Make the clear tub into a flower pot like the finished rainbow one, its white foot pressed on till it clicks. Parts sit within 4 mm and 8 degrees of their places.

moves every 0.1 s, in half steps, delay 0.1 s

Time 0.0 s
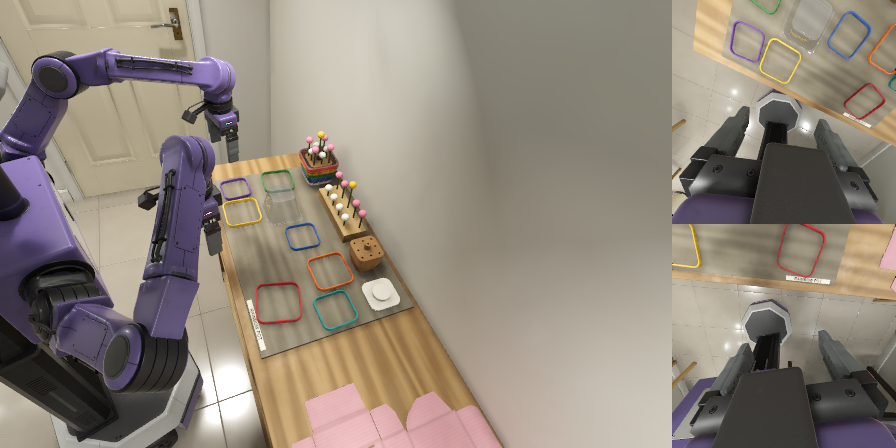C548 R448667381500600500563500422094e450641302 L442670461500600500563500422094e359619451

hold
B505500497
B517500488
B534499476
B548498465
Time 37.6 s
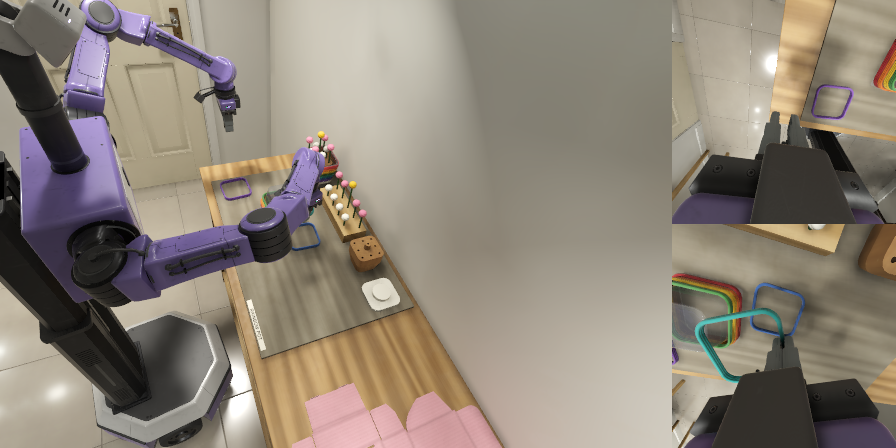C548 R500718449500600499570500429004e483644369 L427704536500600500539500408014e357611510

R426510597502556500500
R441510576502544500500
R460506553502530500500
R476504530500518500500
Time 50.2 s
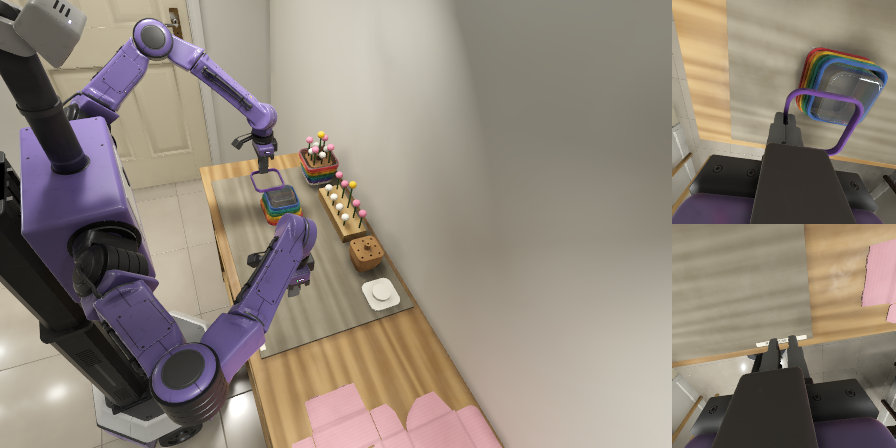C548 R498704373500600500539500408014e467645295 L465718497499600500540501408004e396615497

L551512476
L528506487
hold
hold
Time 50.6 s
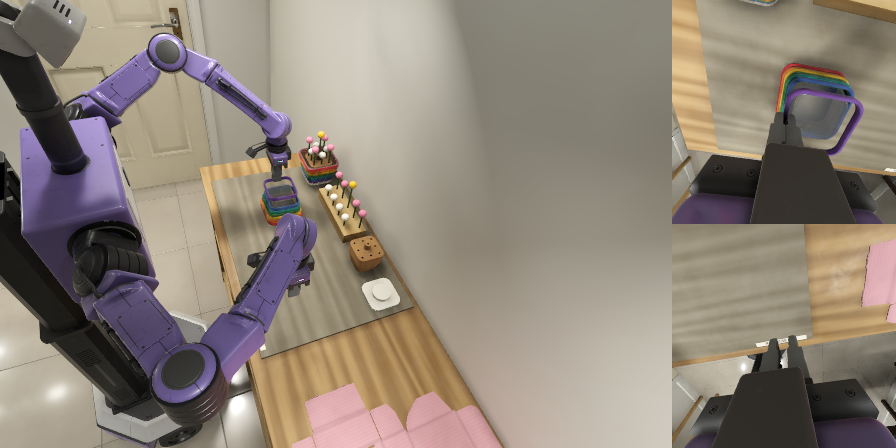C548 R498704373500600500539500408014e467645295 L475720492500600500538500408004e404620493

hold
hold
L498512500500498498500
L498520502
L498520502
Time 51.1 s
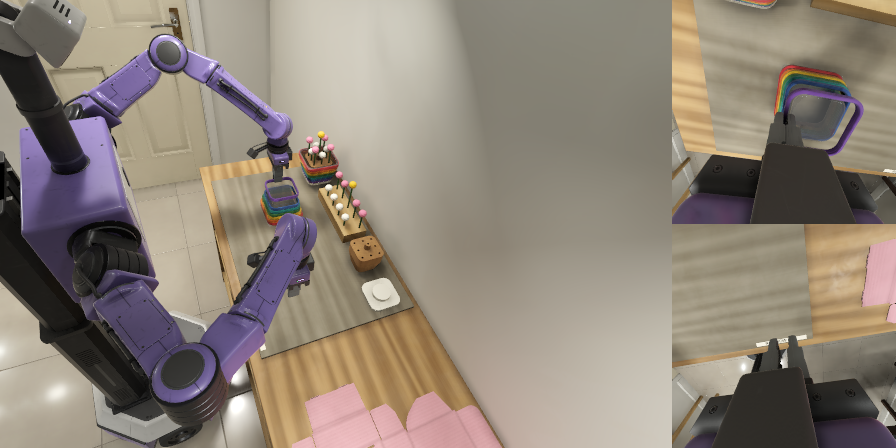C548 R498704373500600500539500408014e467645295 L476720492500600500538500408004e405620493

L498514502
hold
hold
hold
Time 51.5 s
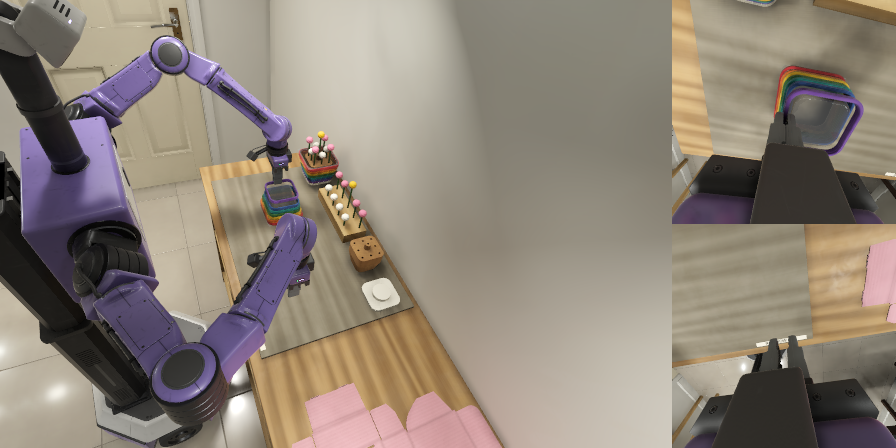C548 R498704373500600500539500408014e467645295 L476723492501600500539500408004e405621493

hold
R500500500500500500540 L500500500500500500510
R500500500500500500540
R500500500500500500540
R500500500500500500524
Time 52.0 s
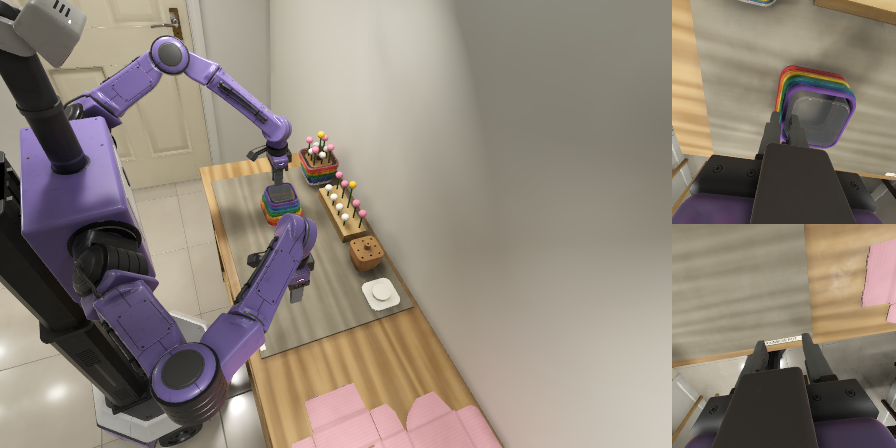C548 R498704373500600500539500408055e467645295 L476723492501600500539500408014e405621493

hold
hold
R509504505 L498490502
R526512512501498496500 L493472509e483488511
R552524522503496493500 L479458524
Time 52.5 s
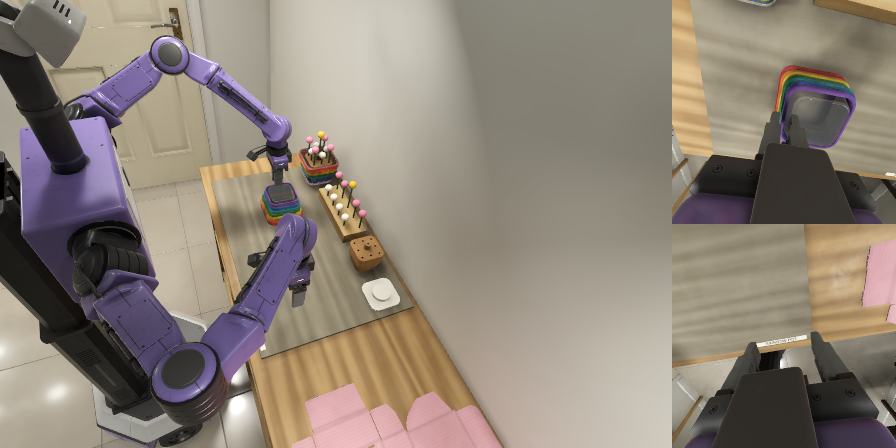C548 R498704373500600500539500408074e467645295 L476723492501600500539500408014e405621493

R580536534506494489500 L454454544
R602548544508492487500e541492552 L429458564
R619554550510490484500e547498563 L409464579
R628558555509490482500e550502573 L399468589
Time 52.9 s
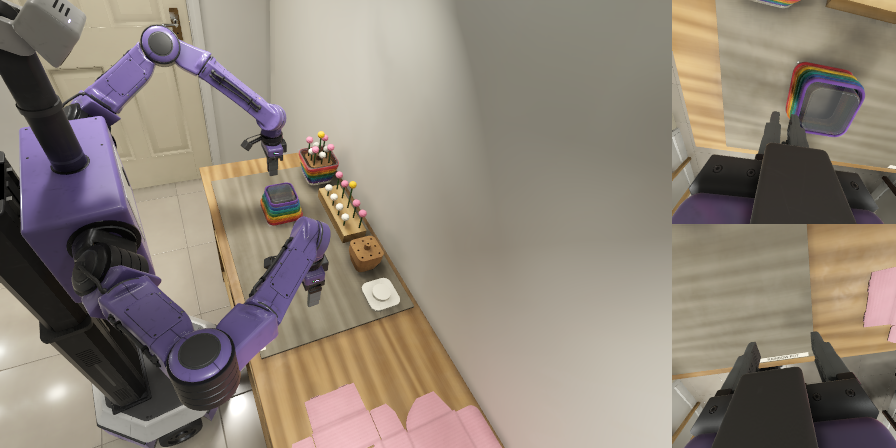C548 R510709377504600503541501409074e471643300 L470716499501600500539500408014e399617497

R632560556509490482500e548508575 L393470594
R633562558509490480500 L389470595
R633562558511490480500 L389472595
R635562558511488480500 L389472593e391494538
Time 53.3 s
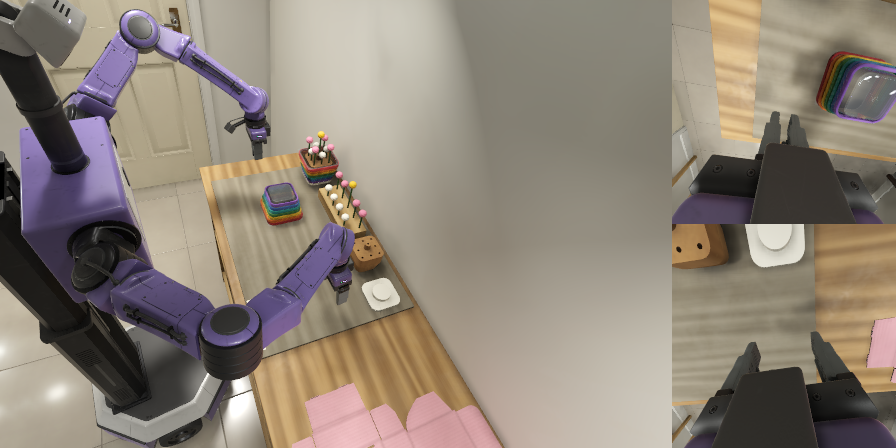C548 R529718385512599507546501411074e478643311 L454711513502600500539500408014e384613504

R635562558511488480500 L389472595e390500534
R635562558511488480500 L393472590499500504500e395506529
R635560558511490480500 L398474587
R626562553509490482500 L411478575
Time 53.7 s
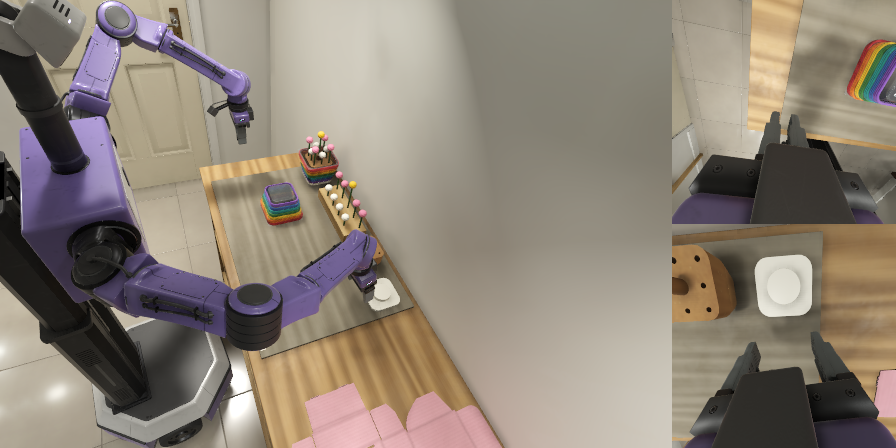C548 R549728393520597513551501414074e485647324 L439707527501600500539499408014e368612510

R613566549509492482500 L429482562
R589566536 L448488545
R559566525504496489500
R532552513 L484496513
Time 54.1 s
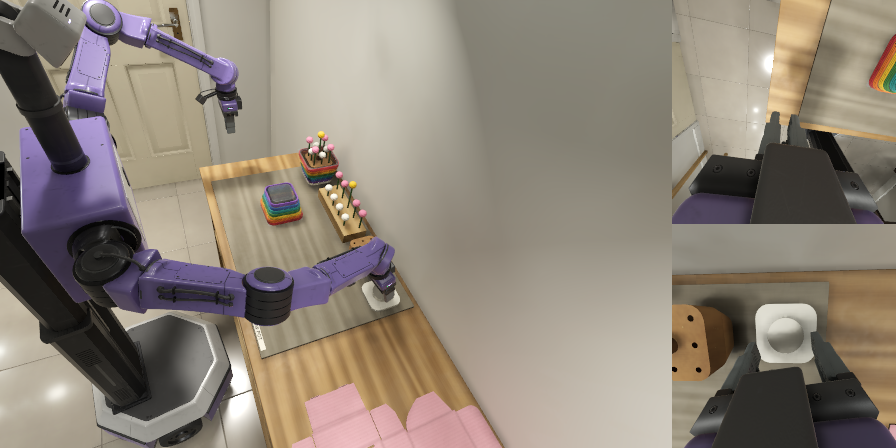C548 R565737400526595518555500416074e488656340 L428704536500600499539499408014e357613512

R515536506
hold
hold
hold
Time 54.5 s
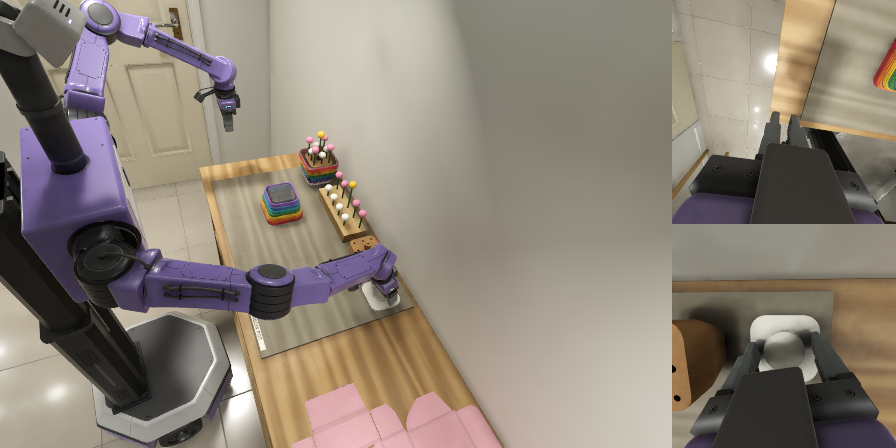C548 R568743401528594518555500417074e488662345 L427704537500600500539500408014e355613512

hold
R500500500500500500460
R500500500500500500460
R500498500500500500460
R500500500500500500490
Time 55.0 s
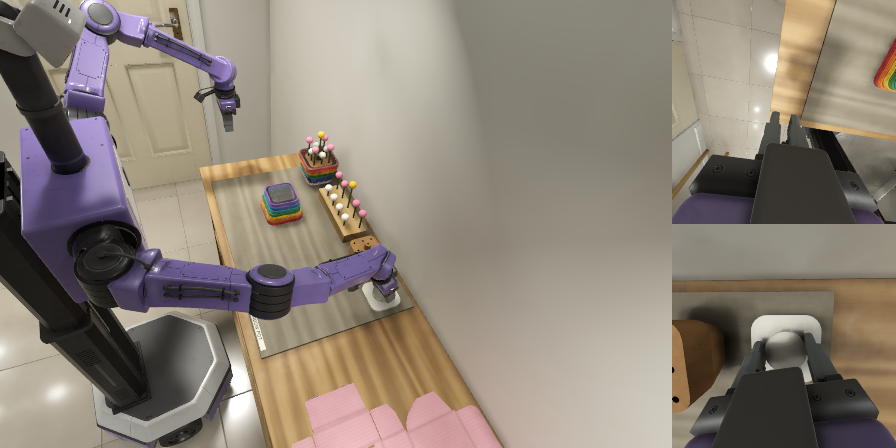C548 R568743401528594518555500417056e488662345 L427704537500600500539500408014e355613512

R500496500500500500490
R498476500500500500490e500496486
R496450503e501480480
R489416510
R479390520
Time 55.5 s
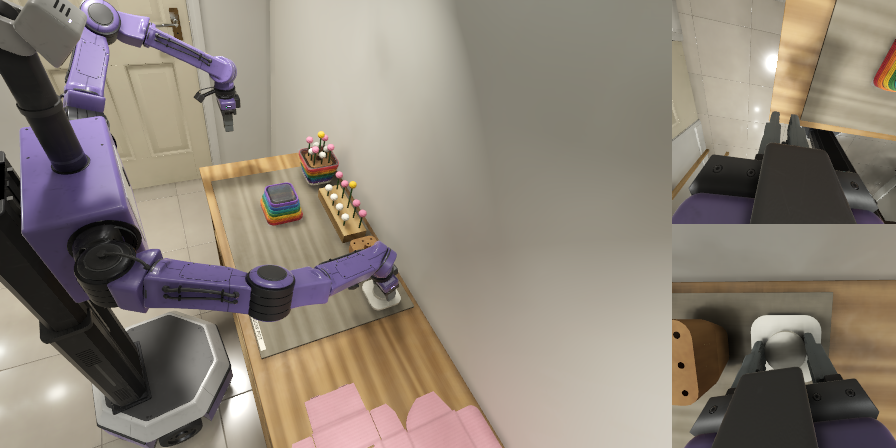C548 R568739402529594518555500417056e488661344 L427704537500600500539500408014e355613512

R463374534
R447370547
R431376562e491428483
R417388574e491434495
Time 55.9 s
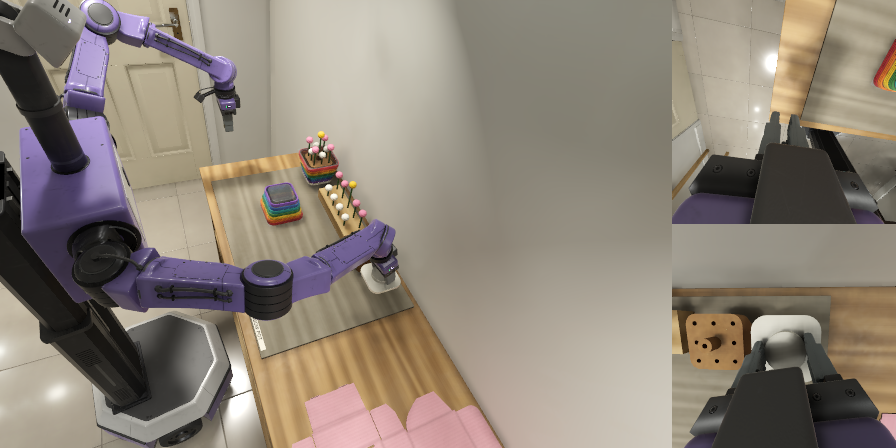C548 R563722407529594519555500417056e488651340 L427704537500600500539500408014e355613512

R404414586e491444507
R394442596e494454523
R387470605
R382488610
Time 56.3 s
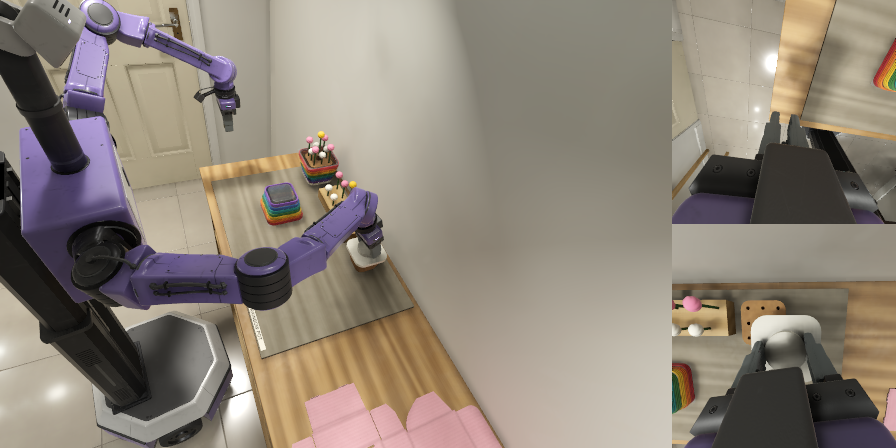C548 R549709419529594518555499416056e487642340 L427704537500600500539500408014e355613512

R382500610
R380508608e490476566
R381512608e490486575
R380516608e487490581
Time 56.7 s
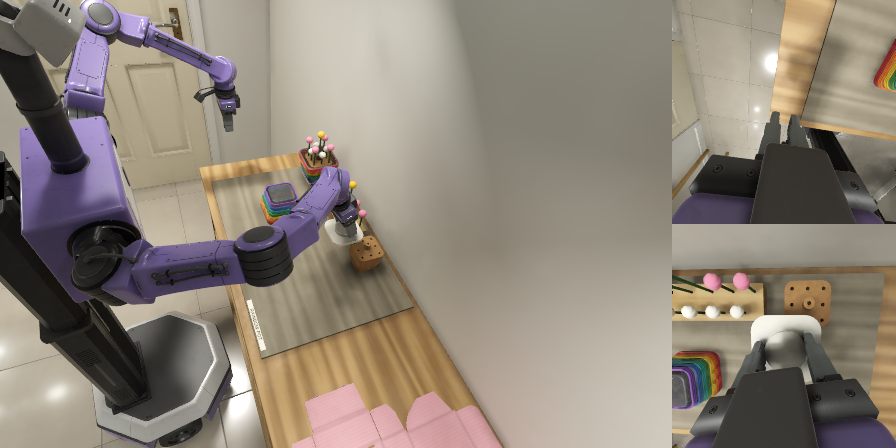C548 R532709435529594518555499416056e486637349 L427704537500600500539500408014e355613512

R381516608e482490588
R380518608e476492593
R381516608e471496598
R380516610e465500599
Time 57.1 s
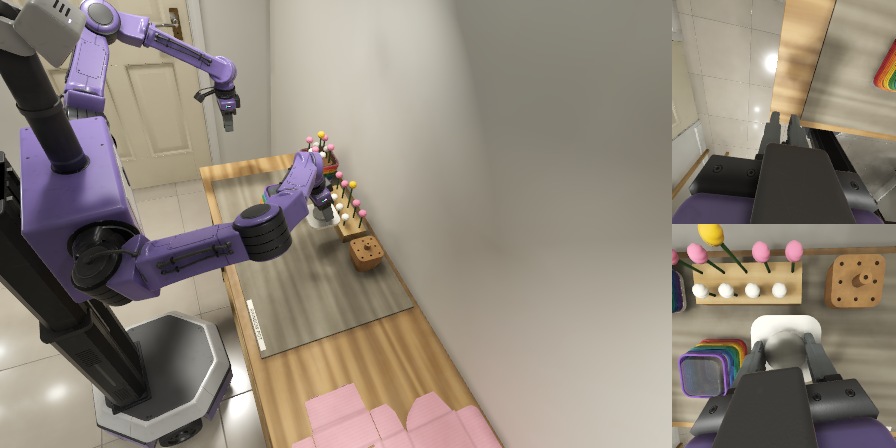C548 R515711452529594518555499416056e484635361 L427704537500600500539500408014e355613512

R382516610e458504604
R381516608e452508605
R387516603e447512602
R394514596e446516594
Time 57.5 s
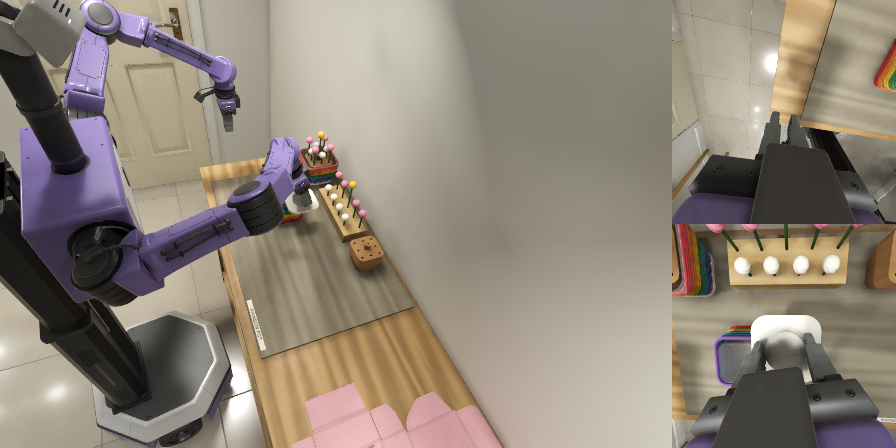C548 R498714468528594518555499416056e478636376 L427704537500600500539500408014e355613512

R410512581e450516579
R429508564e457514562
R456504539e472510539
R477502520e485506521
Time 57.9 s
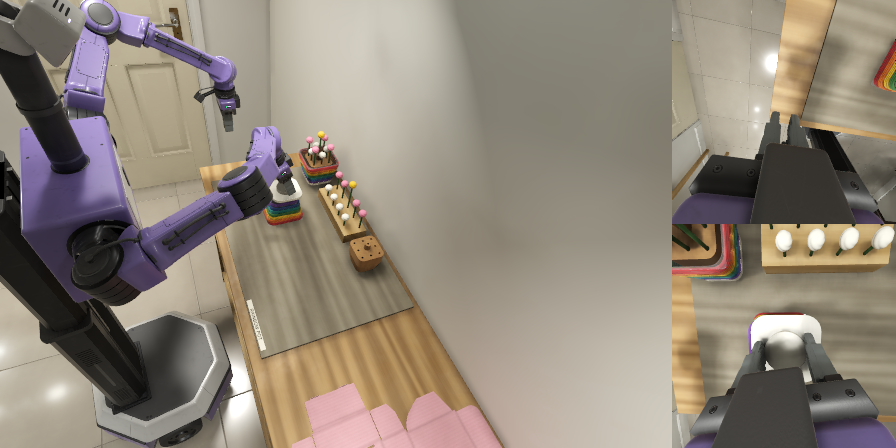C548 R485715480529594518555499416056e471638389 L427704537500600500539500408014e355613512

Re495504509
R498500502500502500500
R500500500
hold
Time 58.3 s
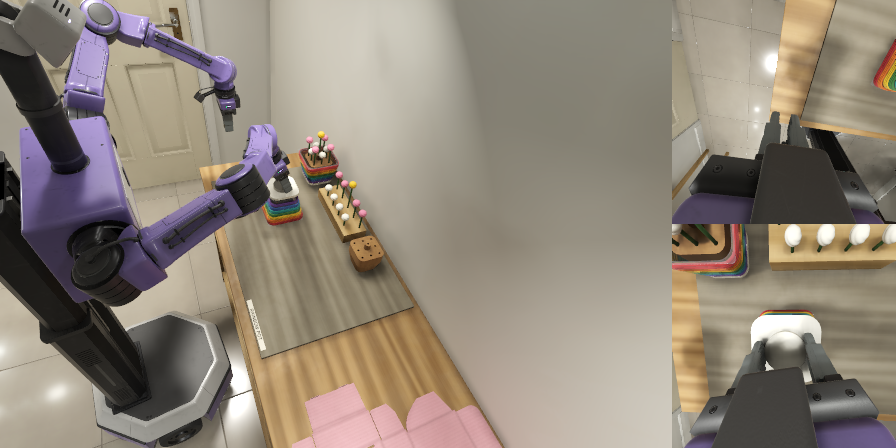C548 R483716482529594518555499416056e469639392 L427704537500600500539500408014e355613512

L500500500
R500502500
R498512500
R498524500
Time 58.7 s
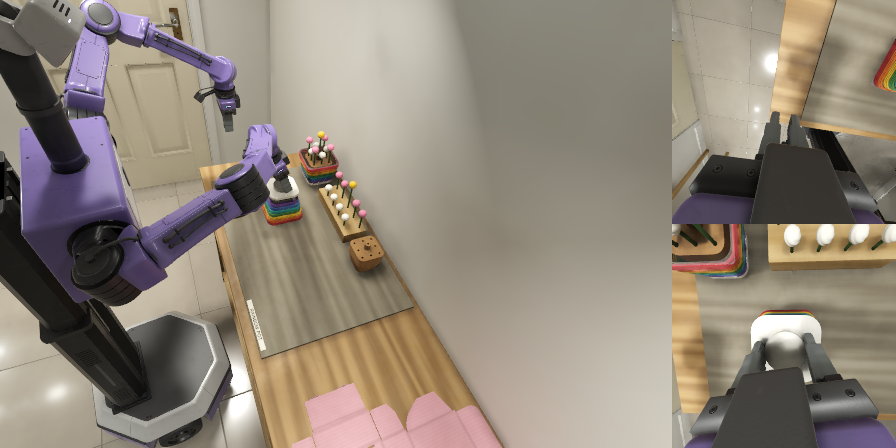C548 R483716482529594518554499416056e469639392 L427704537500600500539500408014e355613512

R498532500
R500534500
R500532502
R502528502
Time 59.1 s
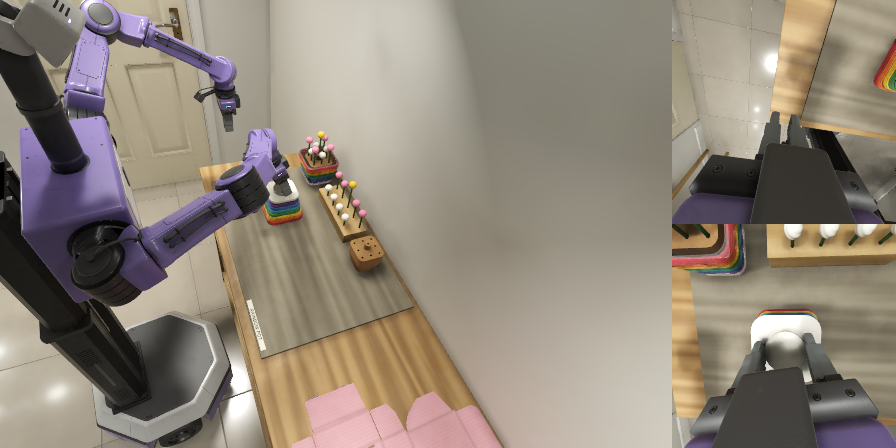C548 R483720482529594518554499416056e468641393 L427704537500600500539500408014e355613512

R502526502
R504532501
hold
hold
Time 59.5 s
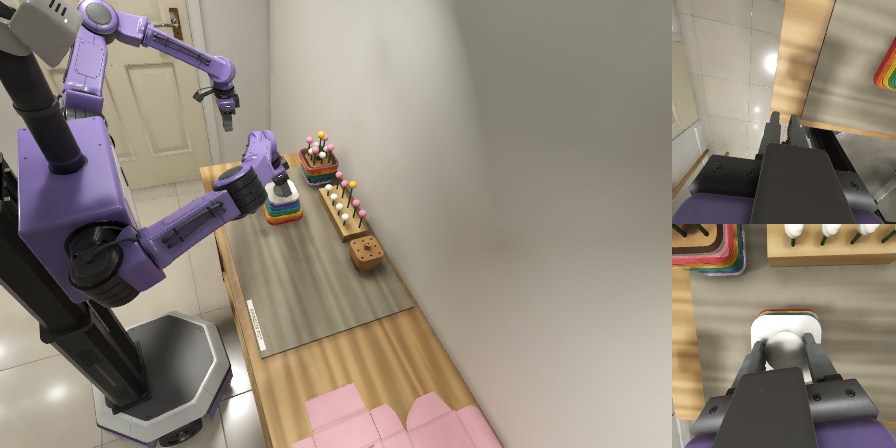C548 R483721482529594518554500416056e468642394 L426704536500600500539500408014e355613512

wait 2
R502512500
R500494498e505498495
R500478498
R500464498
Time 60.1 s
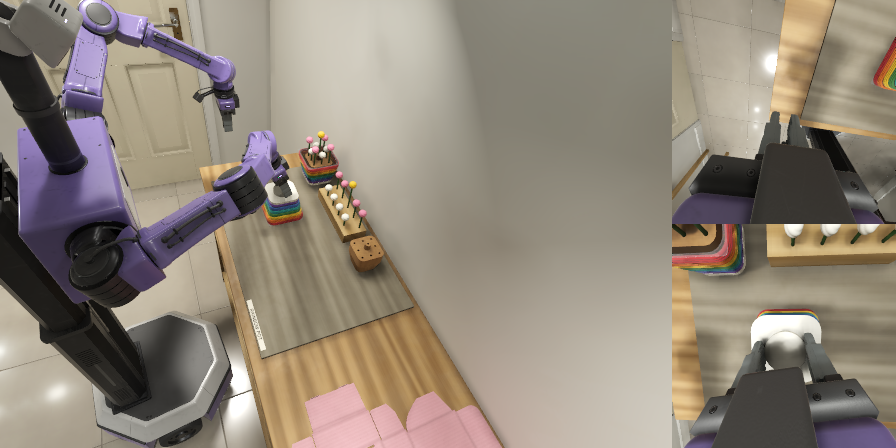C548 R483721482529594518554499416056e468642394 L426704536500600500539500408014e355613512

R500460498
hold
hold
hold
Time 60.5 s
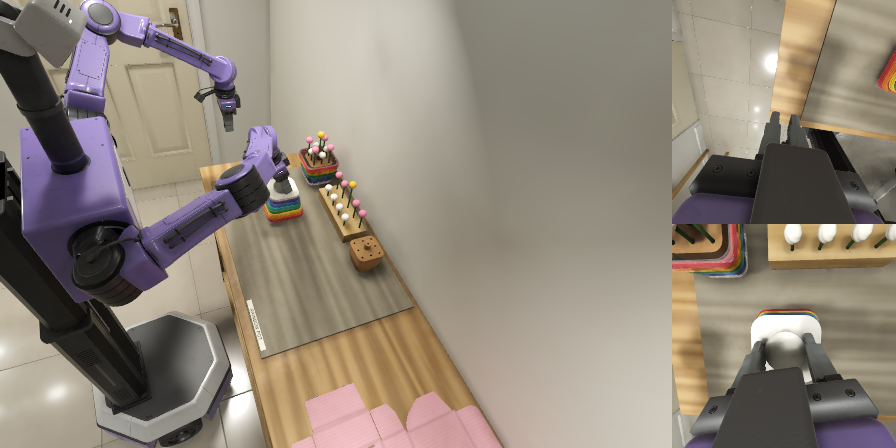C548 R483717482529594518554499416056e469639392 L427704537500600500539500408014e355613512

hold
hold
hold
R500476498505500503500 L500498498500500500520
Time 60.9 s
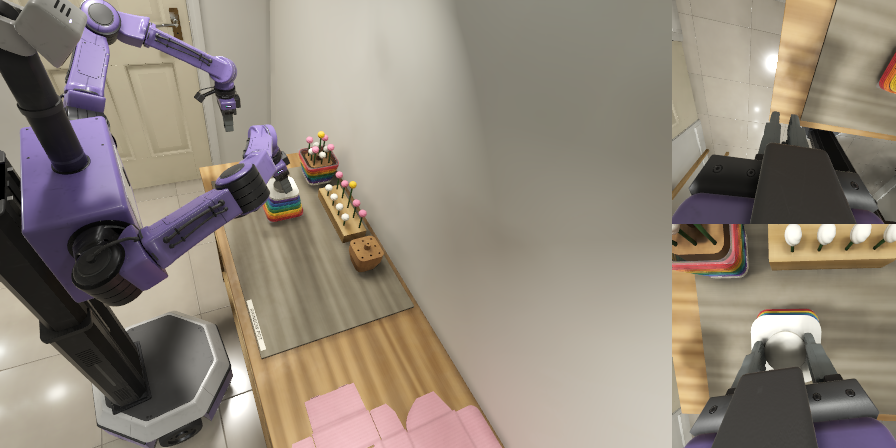C548 R483716482529594518554499416056e468639392 L427704537500600500539500408014e355613512

R503456495509500507500
R511436490523496517500 L500500500
R519430481537494529500e565484401 L503500495500500498500
R526434472553490538500e586508365 L515498479491498495500
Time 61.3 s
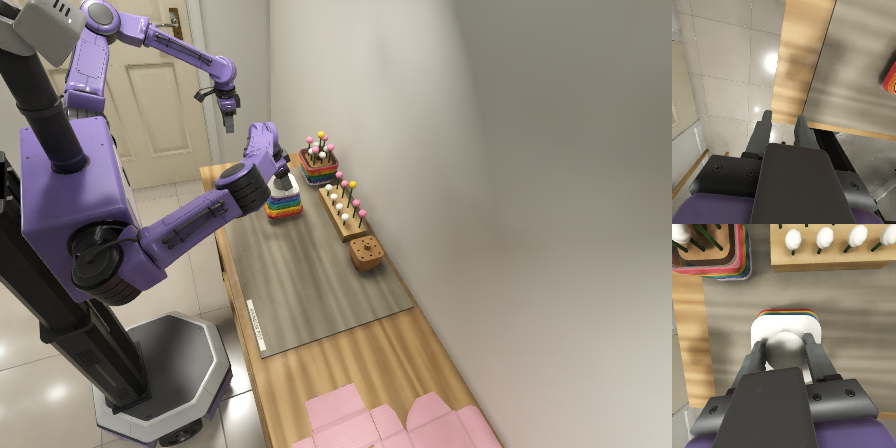C548 R483712482526594521555504416056e470637389 L427704537500600499539500408034e355613512

R532442462562490543500e589532346 L534498458482498491500
R537454456566488546500e581560337 L560496430467496483500
R541466451568488548500e567586337 L583496408456494477500
R544476448568488548500e550610344 L598494389445492472500
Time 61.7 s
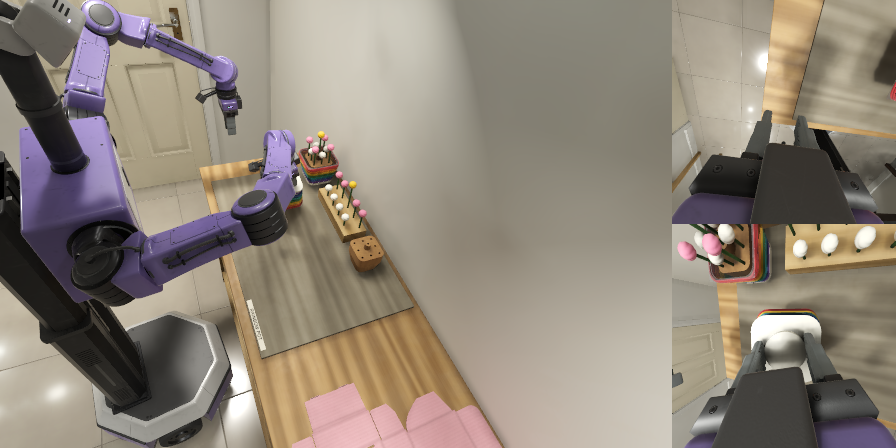C548 R487703478506588548555537425056e482639369 L431704532503600493540492409034e356614513

R548480446568490548500e531632353 L608492379440492469500e519532519
R551484441568490548500 L611490373436492468500e531556529
R555484439568490548500 L615488370436492468500e535562531
R557484436568490548500 L615486370434490468500
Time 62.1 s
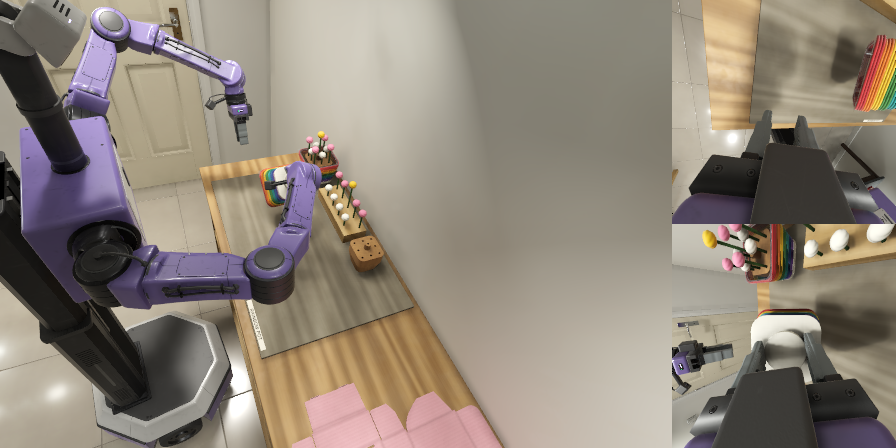C548 R492700471486569571547568444056e488656347 L443703518516594470540466415034e360620516

R559482436568490548500 L615484370434490466500
R558482434568490548500 L615482372434490466500
R558480432570490548500 L615482372434490466500
R558480430570490548500e457610497 L614480375434490466500
